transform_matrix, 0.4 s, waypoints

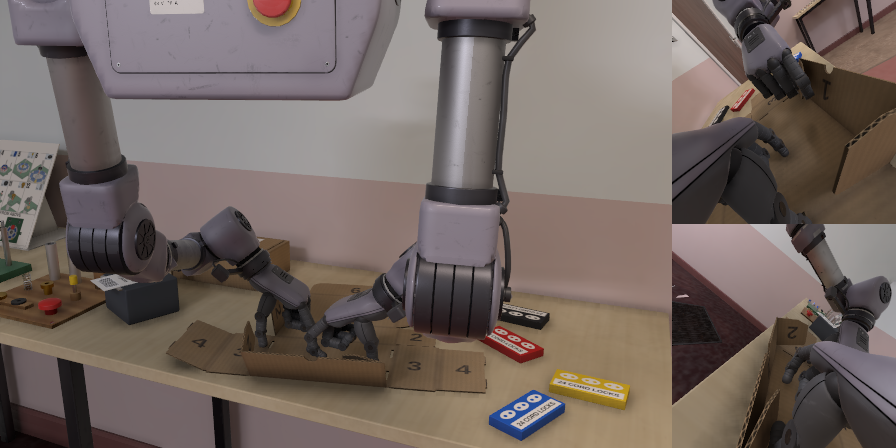R 292 -33 29, 3 14 -99, 19 97 14, 28, tips 15 17 108, 24 77 110, 5 44 74, -11 40 66, -27 38 59. L 382 80 16, 0 0 -100, -1 100 0, 50, tips 17 -2 124, 24 -89 125, 5 -44 71, -11 -41 63, -27 -38 57. Base. Camera -650 -213 533, 94 19 -27, 19 -98 -1
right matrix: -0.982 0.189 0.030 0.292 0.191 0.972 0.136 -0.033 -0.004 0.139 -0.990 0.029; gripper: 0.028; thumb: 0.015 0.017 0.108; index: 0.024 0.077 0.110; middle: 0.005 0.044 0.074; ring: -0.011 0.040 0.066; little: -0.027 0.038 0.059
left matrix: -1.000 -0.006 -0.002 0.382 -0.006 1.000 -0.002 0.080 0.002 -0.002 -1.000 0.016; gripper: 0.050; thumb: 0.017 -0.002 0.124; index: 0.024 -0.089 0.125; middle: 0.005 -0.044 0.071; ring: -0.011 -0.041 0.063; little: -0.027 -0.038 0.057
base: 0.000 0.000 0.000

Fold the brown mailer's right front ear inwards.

right matrix: -0.934 0.355 0.049 0.325 0.359 0.925 0.128 -0.096 0.000 0.137 -0.991 0.052; thumb: 0.015 0.017 0.109; index: 0.023 0.077 0.110; little: -0.027 0.038 0.060
left matrix: -1.000 -0.006 0.002 0.380 -0.006 1.000 -0.003 0.081 -0.002 -0.003 -1.000 0.006; gripper: 0.035; thumb: 0.016 -0.005 0.125; index: 0.024 -0.087 0.126; middle: 0.005 -0.044 0.070; ring: -0.011 -0.041 0.061; little: -0.027 -0.038 0.056
base: 0.000 0.000 0.001
